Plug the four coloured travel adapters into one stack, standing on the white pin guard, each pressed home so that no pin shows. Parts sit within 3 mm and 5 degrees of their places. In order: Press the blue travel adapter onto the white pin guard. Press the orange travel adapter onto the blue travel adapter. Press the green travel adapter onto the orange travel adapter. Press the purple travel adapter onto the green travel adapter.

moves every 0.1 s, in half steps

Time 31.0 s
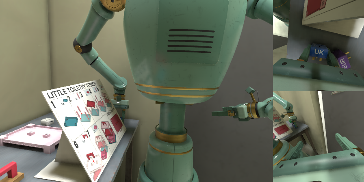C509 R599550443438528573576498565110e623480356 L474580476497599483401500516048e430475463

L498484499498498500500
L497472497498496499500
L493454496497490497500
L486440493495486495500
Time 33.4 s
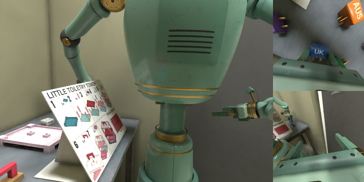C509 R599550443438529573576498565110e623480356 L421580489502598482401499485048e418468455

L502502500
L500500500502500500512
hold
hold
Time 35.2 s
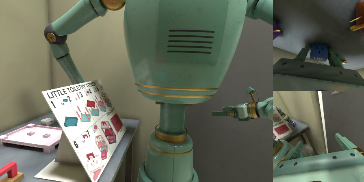C509 R599550443438528573576498565110e623480356 L422581490493592539401499485060e409468436

L498496500541500507500
L496496501539500507500
L496496501532500507500
L498498500528500504500
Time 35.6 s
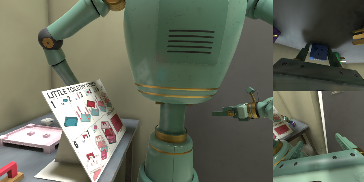C509 R599550442438528573576497565110e623480356 L422580490491578562401499485060e411475422

L498498500519498504500
hold
L498498500504500501500
hold
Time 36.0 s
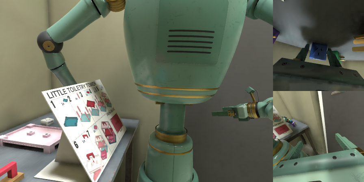C509 R599550443438528573576497565110e623480356 L421580490489572568401500485060e413478418

hold
L500500500500500500460
L500500500500500500460
L500500500500500500460
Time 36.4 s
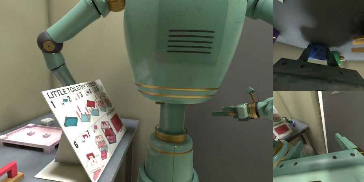C509 R599550443438528573576497565110e623480356 L421580490489572569401500485048e413478418

L500500500500500500490
L500500500500500500490
L500500500500500500490
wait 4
L500496500
L498492500
L495482497499502502500
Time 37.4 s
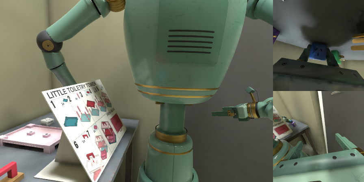C509 R599550443438528573576497565110e623480356 L421579490489572568401500485048e412478418

L492472492499504502500
L483458481497508505500
L473448471494514510500
L460444460489520513500
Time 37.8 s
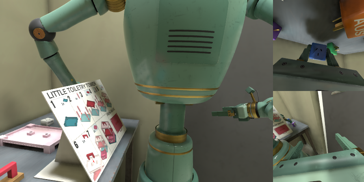C509 R599550443438528573576497565110e623480356 L417569485491574566400493493048e406468417

L450442454487524513500
L448446453485528516500
L446452455484528518500
L450460462484528518500
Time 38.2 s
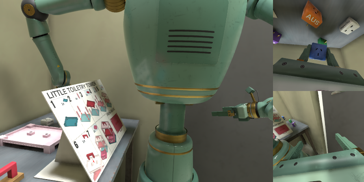C509 R599550443438528573576497565110e623480356 L405558475493581559403481515048e399448419

L458466469484528518500
L465476473482528519500
L472484478482528519500
L477488483482526521500
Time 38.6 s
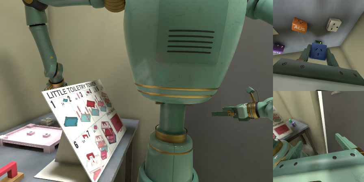C509 R599550443438528573576497565110e623480356 L398553469493587549412471538048e398437422

L483492488482526521500
L488496491484526520500
L490498492485526522500
L492500492485526522500
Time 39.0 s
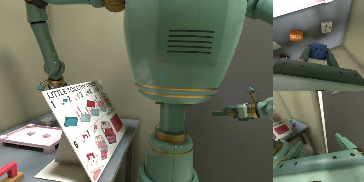C509 R599550443438528573576497565110e623480356 L395553467487591540427464558048e398434424

L492502492485526522500
L492502494485526524500
L493502496485526524500
L495504497485526522500
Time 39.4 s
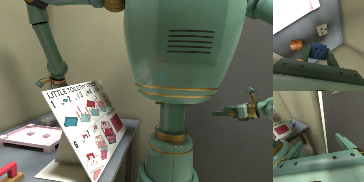C509 R599550443438528573576497565110e623480356 L394553466478592533446460574048e398435424

L495504497485526524500
L493504497485526524500
L493506496485526524500
L493506497485526524500
